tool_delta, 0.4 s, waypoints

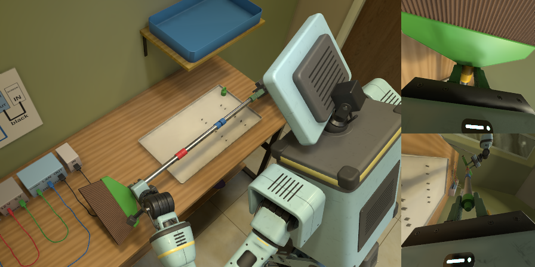R 291 1125 1002, -71 -2 -70, 35 -88 -32, 26. L -165 1117 544, -50 67 55, -47 -74 48, 26. Base. Camera 1285, 5 81 58, 100 -6 0

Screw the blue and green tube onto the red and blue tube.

R501501500499501611497 L500501499500499499474 B500500500
